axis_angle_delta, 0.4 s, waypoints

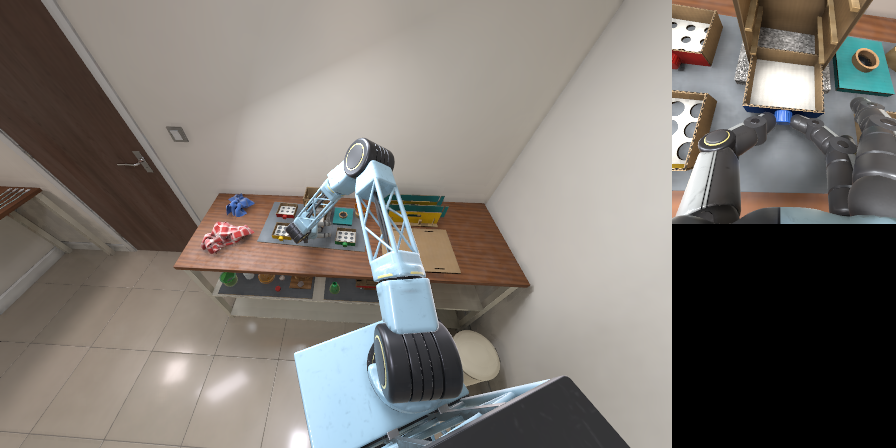R 833 37 830, 60 -34 -73, -41 -91 8, 17, tips 0 -23 175, 30 95 176, 0 18 177, -30 95 176. Camera 15 178 1780, 63 -22 -74, -32 -95 0

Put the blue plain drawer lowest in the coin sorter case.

position: 1.6 -0.8 0.1; rotation: 0.06 -0.96 0.27 0.2; gripper: 0.3; thumb: 0.0 2.6 -1.2; index: 0.0 0.0 0.0; middle: 0.0 -3.9 -2.2; ring: 0.0 0.0 0.0
